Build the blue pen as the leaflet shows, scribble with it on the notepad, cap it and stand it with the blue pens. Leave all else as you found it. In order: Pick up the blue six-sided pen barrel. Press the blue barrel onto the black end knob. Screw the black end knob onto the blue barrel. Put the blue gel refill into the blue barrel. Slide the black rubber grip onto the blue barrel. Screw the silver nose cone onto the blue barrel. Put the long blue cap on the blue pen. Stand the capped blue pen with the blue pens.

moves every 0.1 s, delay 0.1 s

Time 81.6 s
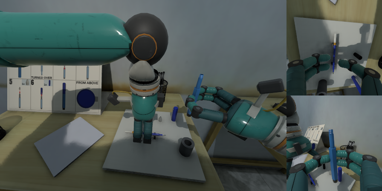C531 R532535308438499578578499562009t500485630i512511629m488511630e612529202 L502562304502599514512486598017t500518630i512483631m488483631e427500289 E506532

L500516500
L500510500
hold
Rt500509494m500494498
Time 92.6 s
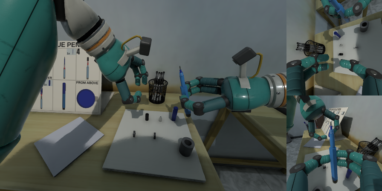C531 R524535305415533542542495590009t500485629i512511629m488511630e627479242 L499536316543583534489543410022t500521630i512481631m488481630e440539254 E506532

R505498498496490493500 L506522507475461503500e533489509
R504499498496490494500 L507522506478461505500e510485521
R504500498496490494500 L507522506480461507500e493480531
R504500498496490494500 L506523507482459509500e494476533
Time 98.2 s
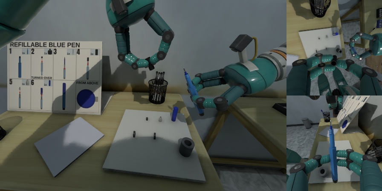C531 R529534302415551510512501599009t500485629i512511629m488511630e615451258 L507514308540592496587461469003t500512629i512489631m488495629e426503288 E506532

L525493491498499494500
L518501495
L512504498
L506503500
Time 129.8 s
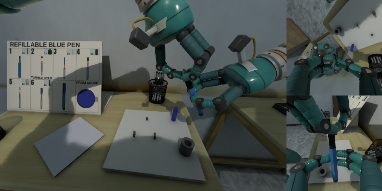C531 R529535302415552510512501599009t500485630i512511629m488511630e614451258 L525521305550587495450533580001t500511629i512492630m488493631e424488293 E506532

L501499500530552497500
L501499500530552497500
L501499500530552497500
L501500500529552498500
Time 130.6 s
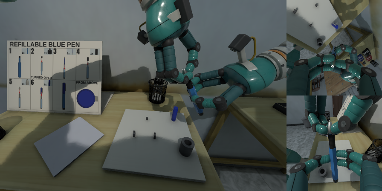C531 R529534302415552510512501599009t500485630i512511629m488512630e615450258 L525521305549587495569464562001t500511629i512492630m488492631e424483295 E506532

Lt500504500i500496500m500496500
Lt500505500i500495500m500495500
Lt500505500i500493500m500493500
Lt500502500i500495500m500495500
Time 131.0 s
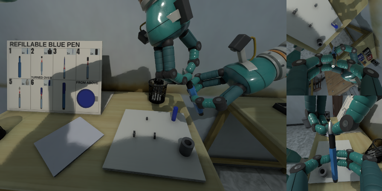C531 R529534302415552510512501599009t500485630i512511629m488511630e615450258 L525521305549587495570464562010t500515629i512488630m488488631e424483295 E506532

Lm500497500
Li500499500
L500500500498496500500
L500500500488478501500
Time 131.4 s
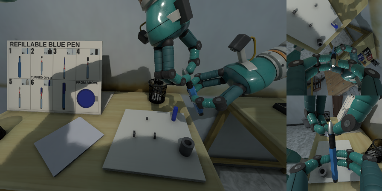C531 R529534302415552510512501599009t500485630i512511629m488511630e615450258 L525521305549587495569464562015t500516629i512484630m488484631e424483295 E506532

L499500501477459502500
L499501501472451503500
L499501501471448503500
L499501500471448503500e499502499
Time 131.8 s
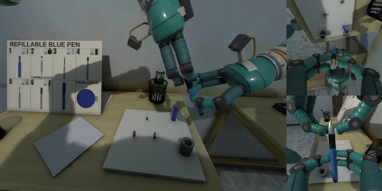C531 R529534302415552510512501599009t500485630i512511629m488511630e615450258 L525521305549587495521494597015t500516629i512484630m488484631e424484294 E506532

L499500499470448502500
L499500500470448502500
L499501499470448503500
L499501499470448503500
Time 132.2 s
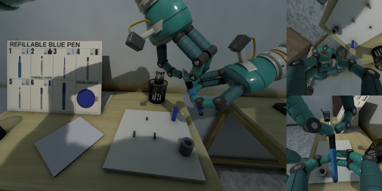C531 R529535302415552510512501599009t500485630i512511629m488511630e615450258 L525521305550587495448535578015t500516629i512484630m488484631e424486294 E506532

L500500499471449503500
L500500499471448503500
L500500499471448503500
L500500498471448503500
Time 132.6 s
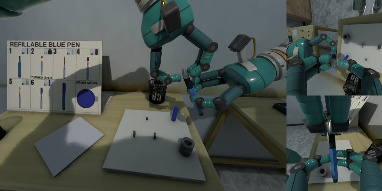C531 R529535302415552510512501599009t500485630i512511629m488511630e614450258 L524521304550587495413550500015t500516629i512484630m488484631e424489293 E506532

L501500498470448503500
L501499499470448503500
L501500499471448503500
L501499499471448503500
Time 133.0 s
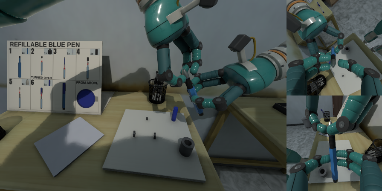C531 R529535302415552510512501599009t500485630i512511629m488511630e614450258 L525521304549587495443528423015t500516629i512484630m488484631e426492292 E506532

L501499499471448503500e503505498
L501499500471448503500
L501499501471448503500
L501500501470447502500
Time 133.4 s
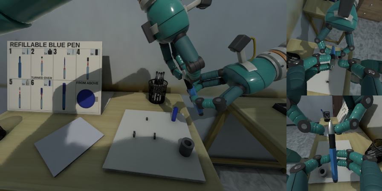C531 R529535302415552510512501599009t500485630i512511629m488511630e614451258 L525521304549587495515487402015t500516629i512484630m488484631e427495291 E506532

L501500501470447502500
L501500501470448503500
L501500501473452503500t500496500i500504500m500505500
L501500501483469502500t500495500i500505500
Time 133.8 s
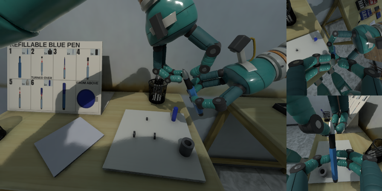C531 R529535302415552510512501599009t500485630i512511629m488511630e614451258 L525521304549587495576454454015t500516629i512484630m488484631e430500290 E506532

L500500500494489501500m500505500
Lt500496500i500505500m500505500
Lt500497500i500505500m500505500
Lt500497500i500505500m500505500
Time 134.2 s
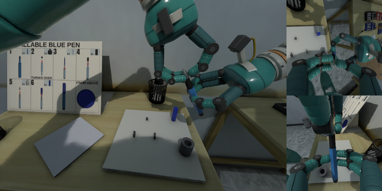C531 R529535302415552510512501599009t500485630i512511629m488511630e614451258 L525521304549587495583452473004t500511630i512490631m488490631e431501289 E506532

Lt500502500i500505500m500505499
Lt500500499i500501499m500502498
Lt500498498m500502498
Li500500498
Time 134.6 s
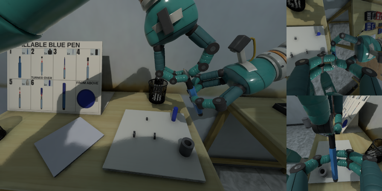C531 R529535302415552510512501599009t500485630i512511629m488511630e614451258 L525521304549587495583452473002t500512630i512493631m488493631e431501289 E506532

Lt500496498i500502499m500503498
hold
Lm500503499
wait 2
L500500499512521499500t500496498i500502499m500504498
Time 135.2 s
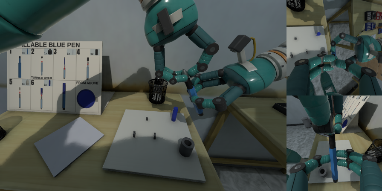C531 R529535302415552510512501599009t500485630i512511629m488511630e614451258 L525521304549587495583452473000t500510629i512493630m488493631e431501289 E506532

L500500499524543497500
L499500499529552497500
L498500499529551497500t500496498i500503499
L498500499529552497500e492488504
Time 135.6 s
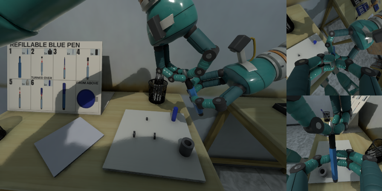C531 R529535302415552510512501599009t500485630i512511629m488511630e614451258 L525521304549587495556464425000t500510629i512493630m488493631e429499290 E506532

L498501499529552497500
L498501500530552497500
L499501500529552497500
L499500501529553497500
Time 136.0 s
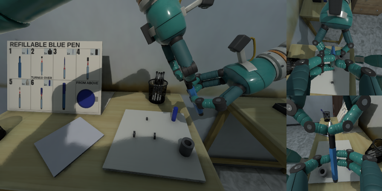C531 R528535302415552510512501599009t500485630i512511629m488511630e614451258 L525521304549587496484504401000t500510629i512493630m488493631e426494292 E506532

L499500502530552497500
L499501502530552497500
L499501501530552497500
L499500501529552498500
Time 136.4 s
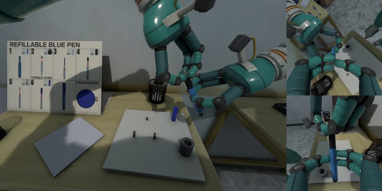C531 R529535302415552510512501599009t500485630i512511629m488511630e614451258 L524521304550587496423542451000t500510629i512494630m488493631e425491292 E506532

L500500502529552498500
L501500502529552497500
L500500502529552497500
L500499502530552497500
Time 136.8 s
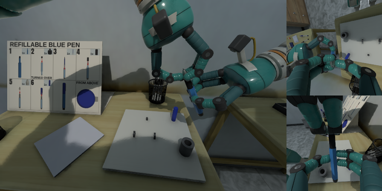C531 R529535302415552510512501599009t500485630i512511629m488511630e614451258 L524522305550587495420548537000t500510629i512493630m488493631e424489293 E506532

L501499501530553497500
L502499500529552497500e500491503
L502499500530552497500
L501499500530552497500
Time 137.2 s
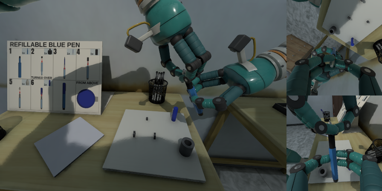C531 R529535302415552510512501599009t500485630i512511629m488511630e615451258 L525521305550587495476519595000t500509628i512493631m488496630e424486294 E506532

L501499500530552497500t500498499
L501499500529552498500
L501499499527549498500t500498499
L501499499517531498500
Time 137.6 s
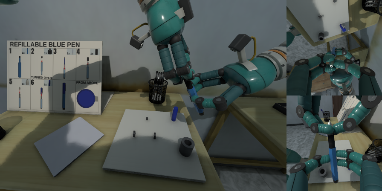C531 R529534302415552510512501599009t500485630i512511629m488511630e615450258 L525521305549587495550476583000t500508628i512492631m488497629e424483295 E506532

L500500499507512499500
hold
Lt500497499
hold
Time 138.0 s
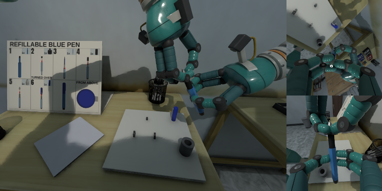C531 R529535302415552510512501599009t500485630i512511629m488511630e615450258 L525521305549587495570464562000t500508628i512491631m488498628e424483295 E506532

Lt500501500i500501498m500495501
Lt500509501i500493499m500488502
Lt500514501i500490499m500483502
Lt500513501i500488499
Li500491500m500488501
